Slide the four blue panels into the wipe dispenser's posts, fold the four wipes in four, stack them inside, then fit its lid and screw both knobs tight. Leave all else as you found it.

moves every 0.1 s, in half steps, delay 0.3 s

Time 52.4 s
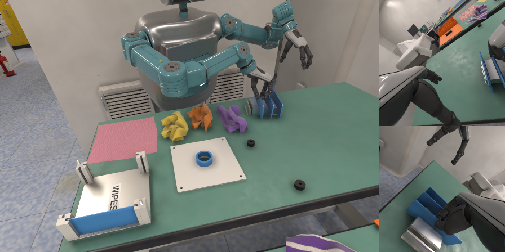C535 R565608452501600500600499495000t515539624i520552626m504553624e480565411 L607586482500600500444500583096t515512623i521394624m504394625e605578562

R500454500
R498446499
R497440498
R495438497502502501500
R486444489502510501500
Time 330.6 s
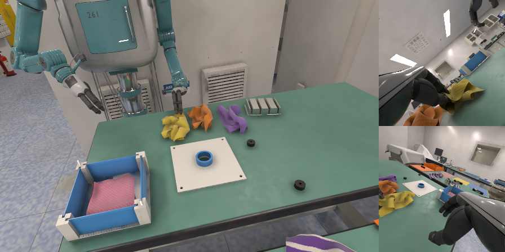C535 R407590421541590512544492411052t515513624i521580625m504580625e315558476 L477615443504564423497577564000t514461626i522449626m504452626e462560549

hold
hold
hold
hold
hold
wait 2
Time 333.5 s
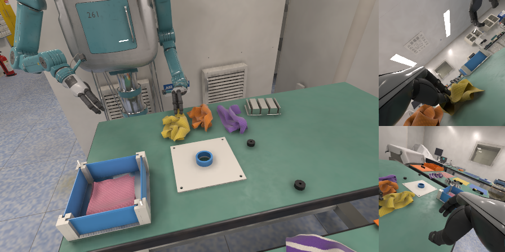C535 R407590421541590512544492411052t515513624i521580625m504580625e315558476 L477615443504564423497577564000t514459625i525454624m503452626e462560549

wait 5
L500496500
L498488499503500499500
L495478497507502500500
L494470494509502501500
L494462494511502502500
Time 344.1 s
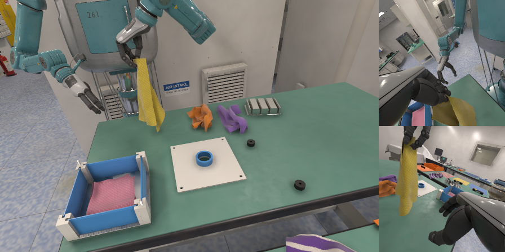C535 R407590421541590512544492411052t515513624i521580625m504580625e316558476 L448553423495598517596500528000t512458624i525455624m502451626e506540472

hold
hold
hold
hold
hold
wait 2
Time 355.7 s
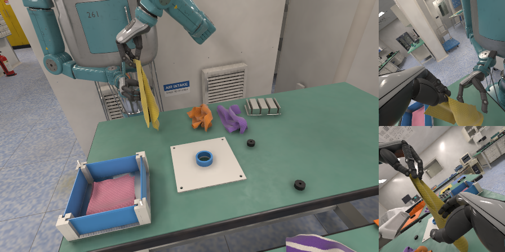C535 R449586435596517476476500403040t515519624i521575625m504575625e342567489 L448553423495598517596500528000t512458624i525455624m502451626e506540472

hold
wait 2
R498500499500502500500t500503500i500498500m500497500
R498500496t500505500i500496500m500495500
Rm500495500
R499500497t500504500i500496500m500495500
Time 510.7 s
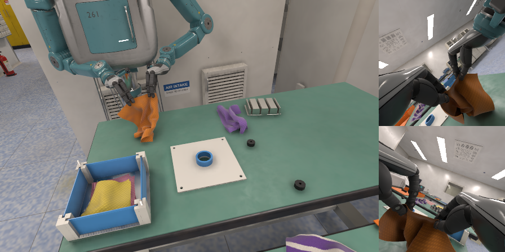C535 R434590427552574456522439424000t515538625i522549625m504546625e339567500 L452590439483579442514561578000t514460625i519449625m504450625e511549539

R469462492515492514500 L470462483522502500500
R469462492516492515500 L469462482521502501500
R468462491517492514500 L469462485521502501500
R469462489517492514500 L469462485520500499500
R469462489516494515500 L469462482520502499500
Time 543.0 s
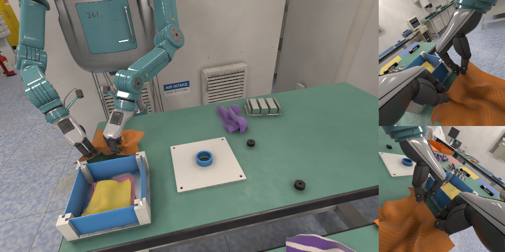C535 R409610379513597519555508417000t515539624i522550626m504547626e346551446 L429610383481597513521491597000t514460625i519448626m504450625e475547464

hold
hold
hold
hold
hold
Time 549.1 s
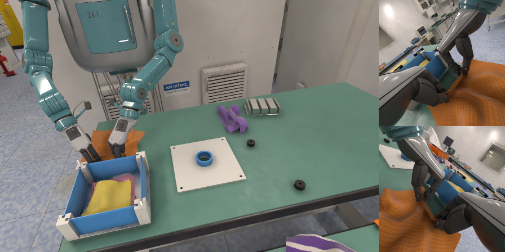C535 R409621381517598505553495416000t515540624i522551626m504548625e345556453 L429620384482598498519505598000t514460625i519448626m504450625e473553470

R496500502499502502500t500498500i500502500
R496500500m500499500
R493500500499504502500
R490500501498506503500
R487500501498506503500
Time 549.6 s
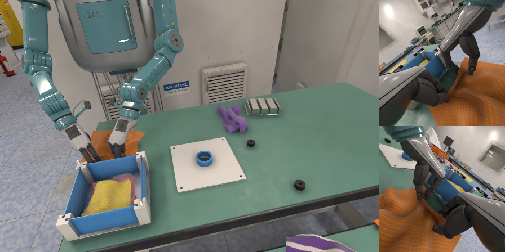C535 R408621382517599505553495415016t515531624i521562626m504563625e343556454 L429621384483598498519505598000t514460625i519448626m504450625e473553470

R488498500497506505500
R486500500497508505500
R487500501498508503500
R487500501498506503500
R488500500497506505500
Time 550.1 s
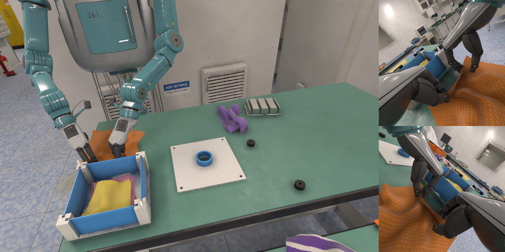C535 R405621382514599502549495413015t515532624i521562625m504562625e342557456 L429621384483598498519505598000t514460625i519448626m504450625e473553470

R487500501497506505500
R490500501498506503500
R491500499498504503500
R496500500499504502500
R497500501
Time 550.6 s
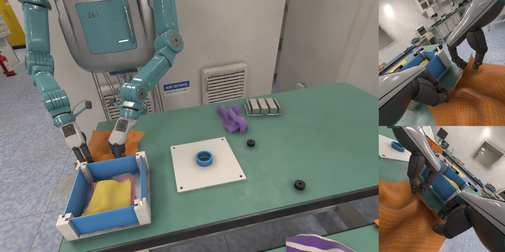C535 R401621382510599499544495410015t515532624i521562625m504562625e341559459 L429621384483598498519505598000t514460625i519448626m504450625e473553470

Re496496495
hold
hold
hold
hold
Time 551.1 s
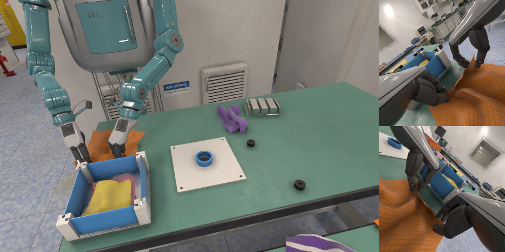C535 R400620382509600498541494409015t515532624i521562625m504562625e341559460 L429621384483598498519505598000t514460625i519448626m504450625e473553470

Rt500499500i500499500m500499500
R500502500t500504500i500495500m500495500
R501502498502498501500m500495500
R502502497i500494500m500494500
Rt500503501i500494500m500494500
R502502497t500503501i500494500m500494500
R502502497t500504500i500494499m500494499
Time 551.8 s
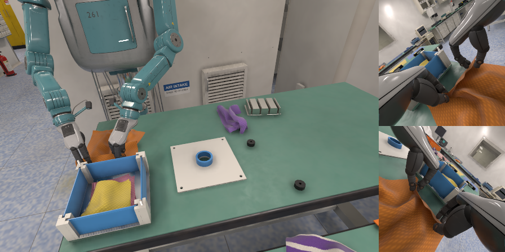C535 R400621382508600498542495409009t515534624i521559626m504558626e341559459 L429621384483598498519505598000t514460625i519448626m504450625e473552470

Rt500506500i500494499m500494500
Rt500507500i500494499m500495500
Rt500508499
Rt500509497m501496498
Rt501517494i499489496m501493496
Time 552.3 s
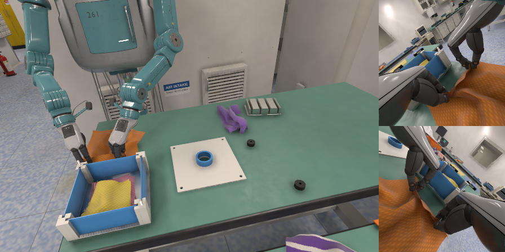C535 R401621381508600499542495409000t515537625i521552626m504550626e342558459 L429621384483598498519505598000t514460625i519448626m504450625e473552470

Rt501523491i498485494m501491495
Rt501525491i498485494
hold
hold
hold
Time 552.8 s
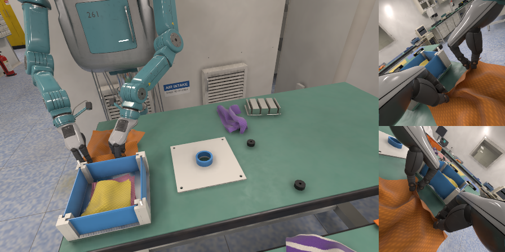C535 R401621381508600499542495409000t516538626i521550625m504549626e342558459 L429621384483598498519505598000t514460625i519448626m504450625e473552470

L501500503t503479492
L502500504t503486495i501509497m500502498
L503502507t502498498i502498499m500494499
L501502506t501507499i502490500m500489500
L501500506t501509499i501489500m500489500
L501500506t501510500i500490500
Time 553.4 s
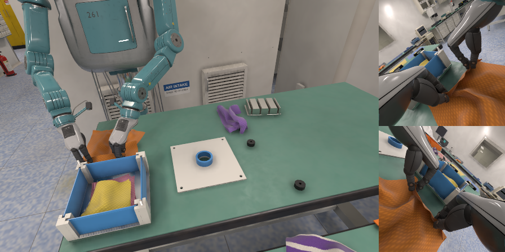C535 R401621381508600499542495409000t516539626i523549625m504549626e342558459 L429621385483598498519505598000t514460625i520448626m504449625e473553471

L502500504500498500500t500505500i500497500
L503500502
L506500502499496497500t500499500
L509500501498494496500
L511500502498492496500
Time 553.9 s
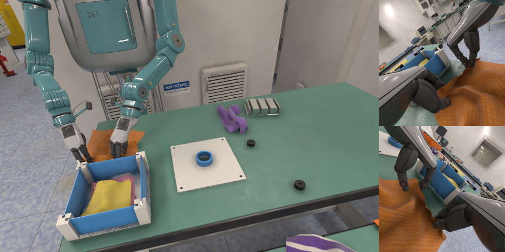C535 R401621381508600499542495409000t516539626i523549625m504549626e342558459 L430621386483598498518505598016t515469624i521437625m504438625e474554472

L512500500500492496500e505502503
L512502503500492496500e505502503
L512500503499492494500
L512500503499494494500
L511500502500494496500
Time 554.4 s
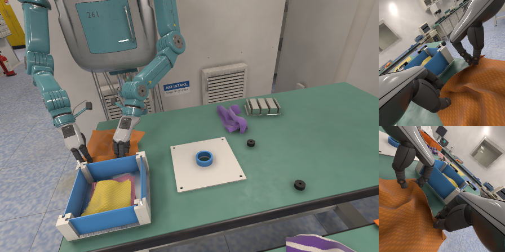C535 R401621381508600499542495409000t516539626i523549625m504549626e342558459 L432621386486599497512505599015t515468624i521438625m504438625e475555474

L512500500500494496500
L511500502499496497500
L512500503499496497500
L512502503500496496500
L512502503500496496500
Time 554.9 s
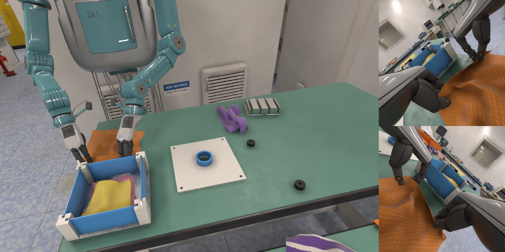C535 R401621381508600499542495409000t516539626i523549625m504549626e342558459 L435621387490599496507505600015t515468624i521438625m504438625e475556475

L511500505500496496500
L512500503499496494500
L509500501498496496500
L506500502499496497500
L505500503
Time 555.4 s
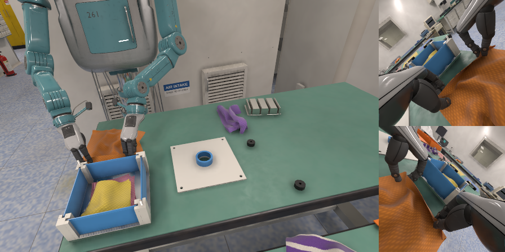C535 R401621381508600499542495409000t516539626i523549625m504549626e342558459 L439621388494600495504505600015t515468624i521438625m504438625e476557477

hold
hold
hold
L498500499t500497500i500505500m500505500
L497502498501500498500
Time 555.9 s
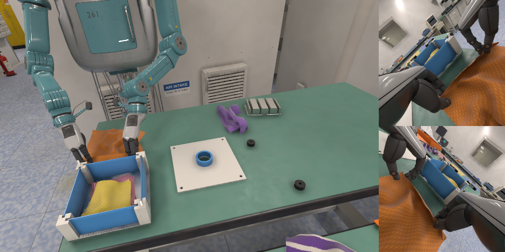C535 R401621381508600499542495409000t516539626i523549625m504549626e342558459 L440621388496600495502505600015t515468624i521438625m504438625e476557478

L498502496t500497500i500505500m500505500
L498500496t500497501i500506500m500505500
L499500497t500497500i500505500m500505500
L499500497t500496500i500506500m500505500
L499502497t500495500i500506499m500505500
L499500497i500507498m500505500
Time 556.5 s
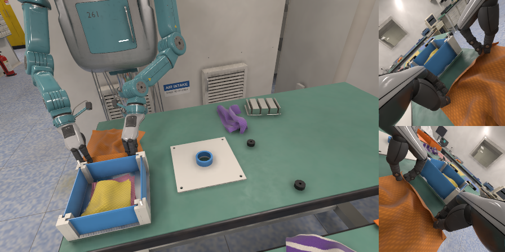C535 R401621381508600499542495409000t516539626i523549625m504549626e342558459 L440621388497600495502505600005t516464624i522445626m504444625e475557477

L499500497t500495500m500506500
Lt500493499
Lt500490497i498506498m501503498
Lt501483494i498511496m501505497
Lt502477491i497515494m501507496
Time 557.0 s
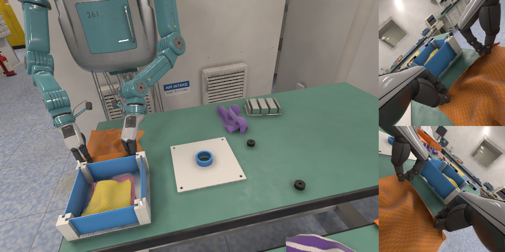C535 R401621381508600499542495409000t516539626i523549625m504549626e342558459 L440621387497600495502505600000t515462625i522449626m504451626e475556476

hold
hold
hold
R498498499 L501500503500502500500
R497496501 L500498504
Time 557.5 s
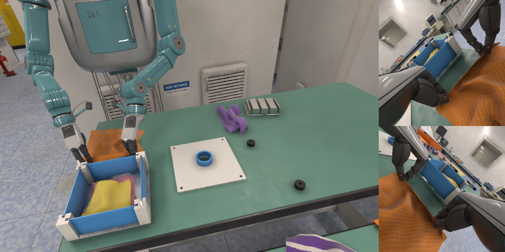C535 R401621381508600499542495409000t516539626i523549625m504549626e342558459 L440621387497600495502505600000t512461625i517449625m504452626e475556476

R498494503 L500494504
R497492505499500502500 L498490506499502502500
R497488505 L497488508
R497488505 L496486509501502503500
R497486505499502502500 L496486509502502501500
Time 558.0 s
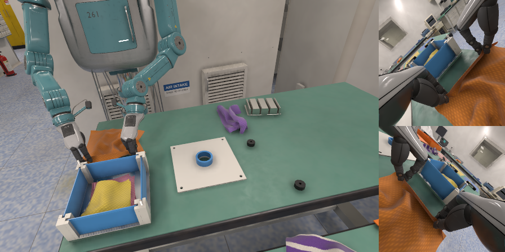C535 R400620382508600499542495409000t516539626i523549625m504549626e341559459 L439620388497600495503505600000t512461625i517449625m504452626e475557477

R497486505 L496486509502504501500
R497484508 L496484509
R496484509 L495484511499502502500
R496480509 L497480512
R497478512 L497476512
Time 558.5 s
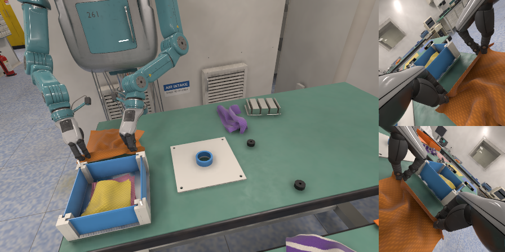C535 R399617383507600498541495409000t516539626i523549625m504549626e339559461 L438617390495600495505505600000t512461625i517449625m504452626e478557479

R497476515 L497476515
R497476515 L497476515
R497476512 L497476512
R498480511 L498480511
R499486509 L499486509
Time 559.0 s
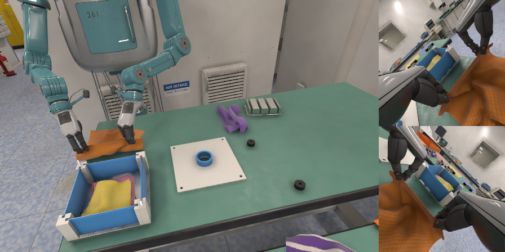C535 R399611386507600497541495409000t516539626i523549625m504549626e336560463 L437611394494600495505506600000t512461625i517449625m504452626e480559482

R500490504 L500490504
hold
R500498500 L500500500
hold
hold
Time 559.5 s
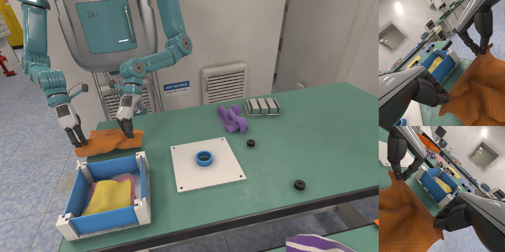C535 R398607388507600497541495409000t516539626i523549625m504549626e334560464 L437607396494600495505506600000t512461625i517449625m504452626e482559484

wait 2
R498496503 L500496504
R497490508 L499490509
R496482514501500498500 L499482513502500501500
R495476518 L496474517
R495470523501500498500 L495468523502500504500e517500506
R494466527502500497500 L494464527
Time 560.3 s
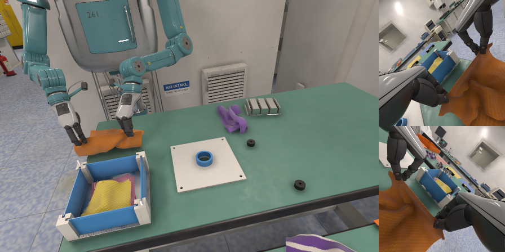C535 R398605390507600498541495409000t516539626i523549625m504549626e334560464 L437605397494600495505505600000t512461625i517449625m504452626e482559484

R493462529 L494462527502500504500
R492460528504498498500 L494460527
R493462529504498498500 L494462527502502504500
R494464527504498498500 L494462527502502504500
R493462526504498498500 L494460527502502504500
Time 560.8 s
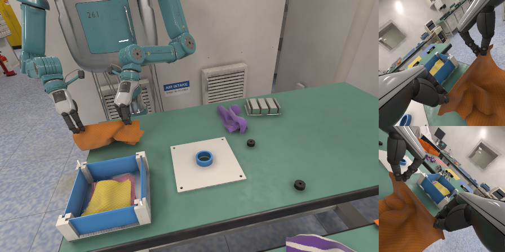C535 R396596396509600499541495409000t516539626i523549625m504549626e329560467 L435596404491600496505504600000t512461625i517449625m504452626e485560487

R493460526505498496500 L495460526502502504500
R493460526505498496500 L495462526504504505500
R493462526505496496500 L495462526503504507500
R494462524505496496500 L495460526501504506500
R494460524505496496500 L495460526502504504500
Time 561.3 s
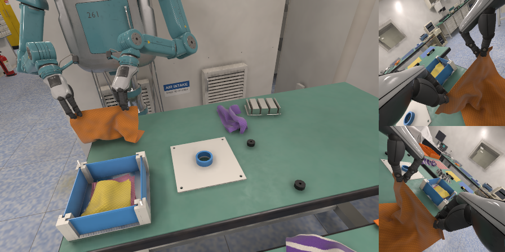C535 R395586404512599502543497410000t516539626i523549625m504549626e325559469 L434586411488599498507503600000t512461625i517449625m504452626e488560489

R494460524505496496500 L495460526504504505500
R494460524503496495500 L495460526504504505500
R493462526503496495500 L495462526504504505500
R493464526505496496500 L496462524502504504500
R494466524 L496464524501502506500
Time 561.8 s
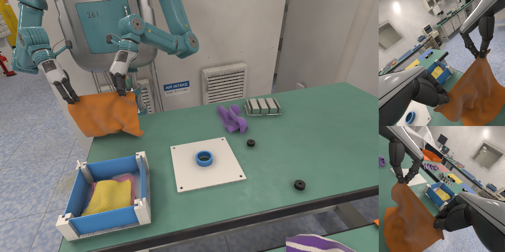C535 R393575411516599507546499411000t516539626i523549625m504549626e321558469 L432575418483598501510501599000t512461625i517449625m504452626e489560489

R495468523504498498500 L496468524501502506500
R495470523504498498500 L496472524502502504500
R495472523502498497500 L496474524502500504500
R495474523502500497500 L495474523
R494476524502500497500 L495474523501500503500
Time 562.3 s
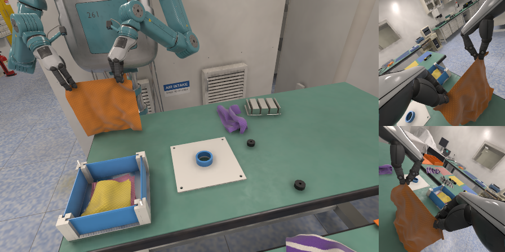C535 R392566417519598510548500412000t516539626i523549625m504549626e319557468 L431566425478598503513500599000t512461625i517449625m504452626e490559489

R493480522502500497500 L498478522501500503500
R494486520502500497500 L499486521501500503500
R496492517 L498494518501500503500
R499498513 L497498515
R499502509503500499500 L498502511
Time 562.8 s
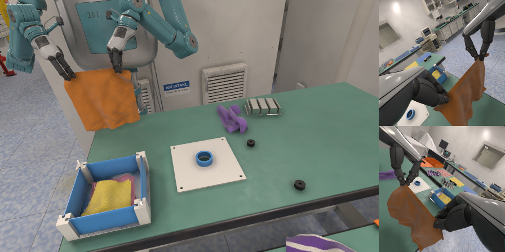C535 R390560423522597511548499412000t516539626i523549625m504549626e317556469 L430559431475597503513500599000t512461625i517449625m504452626e489560488

R498504503 L498502506
L501502503
R500502500
hold
hold
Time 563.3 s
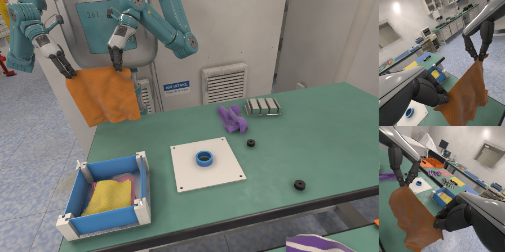C535 R390560426523597513548500412000t516539626i523549625m504549626e316556470 L429559434474597503512500599000t512461625i517449625m504452626e488560490

hold
hold
hold
hold
hold
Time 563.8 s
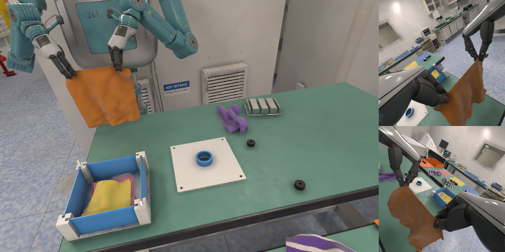C535 R390560426523597513548500412000t516539626i523549625m504549626e316556471 L429559434475597503512500599000t512461625i517449625m504452626e489560490

hold
hold
hold
hold
hold
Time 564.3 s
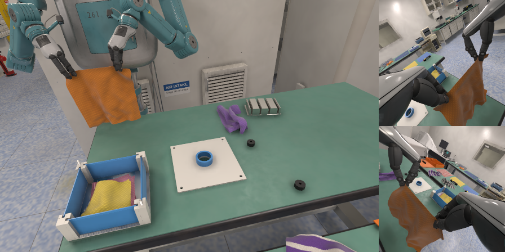C535 R390560426523597513548500412000t516539626i523549625m504549626e316556471 L429559434475597503513500599000t512461625i517449625m504452626e489560490

hold
hold
hold
hold
R499502502 L500502500
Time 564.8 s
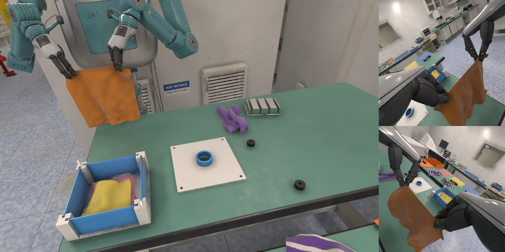C535 R390560426523597513548500412000t516539626i523549625m504549626e316556471 L429559434475597503513500599000t512461625i517449625m504452626e489560490

R499504502 L501506498
R498510499 L499512497
R499516497 L500518496
R499520494498500499500 L500522493
R501522491 L501524491
R503520485 L501522487
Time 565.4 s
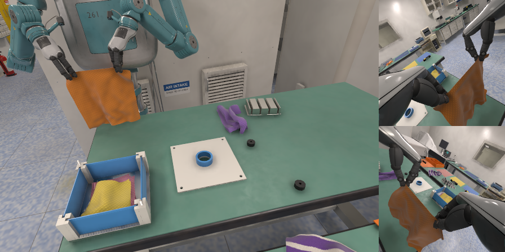C535 R390561426523597513548500412000t516539626i523549625m504549626e316556471 L429561433474597503513500599000t512461625i517449625m504452626e489561491

R503520481 L503520481
R504518476499500502500 L505518474
R506518473 L506518473
R506518473497500501500 L506520473497500498500
R507520471493500500500 L505522470495500497500
